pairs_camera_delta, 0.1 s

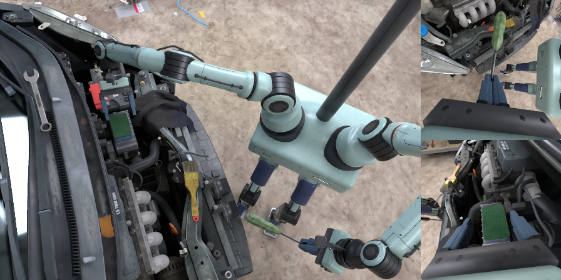R -316 -91 1290, 15 96 25, -93 22 -30, 82. L 256 283 985, -50 12 86, 46 -81 37, 5. Camera 1982, 9 -45 -89

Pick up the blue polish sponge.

R: position x=-8 y=+31 z=+19 | L: position x=+0 y=+0 z=+0 rotation rx=+0.1 ry=-0.2 rz=+0.1 grip=-5
